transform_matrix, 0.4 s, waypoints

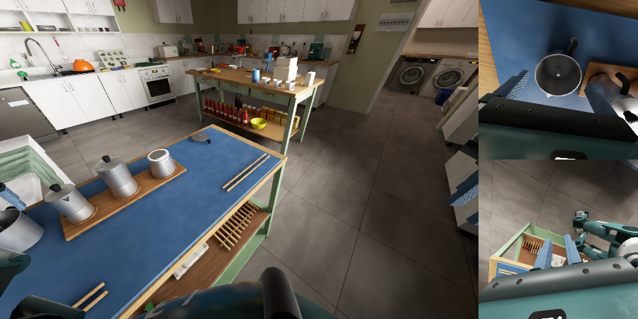R 331 -318 1092, -1 1 -100, -99 -11 1, 25. L 210 681 947, -1 0 -100, 82 -58 -1, 110. Base. Head 11 39. Camera 114 16 1311, 77 15 -62, 19 -98 0
right matrix: 0.111 -0.994 -0.013 0.331 -0.994 -0.111 0.005 -0.318 -0.006 0.012 -1.000 1.092; gripper: 0.025
left matrix: 0.578 0.816 -0.008 0.210 0.816 -0.578 0.002 0.681 -0.003 -0.007 -1.000 0.947; gripper: 0.110
base: 0.000 0.000 0.000
head: 0.188 0.672

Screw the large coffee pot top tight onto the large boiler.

right matrix: 0.111 -0.994 -0.013 0.331 -0.994 -0.111 0.005 -0.317 -0.006 0.012 -1.000 1.092
left matrix: 0.579 0.816 -0.008 0.209 0.816 -0.579 0.001 0.682 -0.004 -0.008 -1.000 0.921
